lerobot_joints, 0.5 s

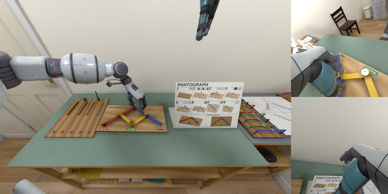R joints 137 29 -73 101 77 -105 74, 689 -13 528, 0 0 -100, 99 -11 0, 119, tips 21 -14 152, 30 130 154, 6 130 155. L joints 126 63 -112 107 126 -58 -67, 615 242 114, -2 0 -100, 11 99 0, 31, tips 22 -32 153, 34 -84 155, 9 -84 155. Torso joints 454. Base. Camera 210 30 571, 72 27 -63, 35 -94 0
{"right_j1.pos": 137.2, "right_j2.pos": 29.2, "right_j3.pos": -73.3, "right_j4.pos": 101.4, "right_j5.pos": 77.0, "right_j6.pos": -105.0, "right_j7.pos": 73.8, "right_grip.pos": 100, "right_thumb_x.pos": 21.3, "right_thumb_y.pos": -13.6, "right_thumb_z.pos": 151.9, "right_index_x.pos": 29.9, "right_index_y.pos": 129.6, "right_index_z.pos": 153.6, "right_middle_x.pos": 5.8, "right_middle_y.pos": 130.3, "right_middle_z.pos": 154.5, "left_j1.pos": 126.1, "left_j2.pos": 62.9, "left_j3.pos": -111.8, "left_j4.pos": 107.0, "left_j5.pos": 126.1, "left_j6.pos": -58.3, "left_j7.pos": -66.7, "left_grip.pos": 26, "left_thumb_x.pos": 21.8, "left_thumb_y.pos": -32.1, "left_thumb_z.pos": 153.1, "left_index_x.pos": 33.9, "left_index_y.pos": -83.8, "left_index_z.pos": 154.6, "left_middle_x.pos": 8.9, "left_middle_y.pos": -84.1, "left_middle_z.pos": 154.5, "t1.pos": 453.7, "forward.pos": 0.0, "left.pos": 0.0, "turn_left.pos": 0.0}

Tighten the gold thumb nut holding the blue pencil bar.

{"right_j1.pos": 137.8, "right_j2.pos": 29.1, "right_j3.pos": -73.1, "right_j4.pos": 101.2, "right_j5.pos": 77.1, "right_j6.pos": -105.3, "right_j7.pos": 73.6, "right_grip.pos": 100, "right_thumb_x.pos": 21.2, "right_thumb_y.pos": -13.5, "right_thumb_z.pos": 151.9, "right_index_x.pos": 30.0, "right_index_y.pos": 129.5, "right_index_z.pos": 153.6, "right_middle_x.pos": 5.7, "right_middle_y.pos": 130.2, "right_middle_z.pos": 154.5, "left_j1.pos": 134.6, "left_j2.pos": 64.8, "left_j3.pos": -121.2, "left_j4.pos": 118.1, "left_j5.pos": 100.3, "left_j6.pos": -37.7, "left_j7.pos": -14.9, "left_grip.pos": 27, "left_thumb_x.pos": 21.7, "left_thumb_y.pos": -32.2, "left_thumb_z.pos": 153.1, "left_index_x.pos": 33.9, "left_index_y.pos": -84.6, "left_index_z.pos": 154.6, "left_middle_x.pos": 8.7, "left_middle_y.pos": -84.3, "left_middle_z.pos": 154.5, "t1.pos": 450.3, "forward.pos": 0.0, "left.pos": 0.0, "turn_left.pos": 0.0}
